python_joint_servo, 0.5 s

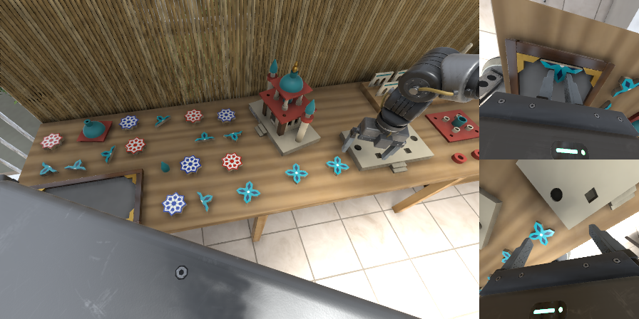R joints 97 21 -124 78 -60 13 -35, 601 -240 87, 0 0 -100, 5 -100 0, 110. L joints 86 114 -117 104 -60 -5 16, 135 672 37, 0 0 -100, 88 47 0, 21. Torso joints 722. Base. Head 17 57. Camera 117 21 644, 51 16 -84, 30 -96 0
right.servo_j([1.697, 0.369, -2.164, 1.357, -1.055, 0.227, -0.610])
right.gripper.move(0.110)
left.servo_j([1.497, 1.986, -2.040, 1.809, -1.041, -0.090, 0.277])
left.gripper.move(0.021)
torso.move(0.722)
base.move(0.000, 0.000, 0.000)
head.move(0.300, 1.002)

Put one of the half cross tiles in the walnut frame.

left.servo_j([1.500, 1.981, -2.055, 1.807, -1.030, -0.093, 0.287])
left.gripper.move(0.036)
head.move(0.300, 1.000)
